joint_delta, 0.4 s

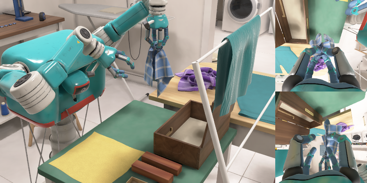R joints 98 50 -49 132 74 -73 14, 379 2 280, 48 61 -63, -28 79 55, 44, tips 0 -28 123, 29 0 123, 0 29 123, -28 0 123. L joints 127 49 -79 81 -55 106 -69, 438 126 344, 0 1 -100, -67 -74 0, 7, tips 0 10 122, 7 0 122, 0 -11 122, -8 0 122. Torso joints 313. Base. Camera 1025 -934 737, -48 76 -44, 85 53 -1

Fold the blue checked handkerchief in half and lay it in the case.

R501495498502484499515501t500500500i500500500m500500500r500500500 L497500508500497505470493t500480486i473500478m500527479r528500477 B500500500
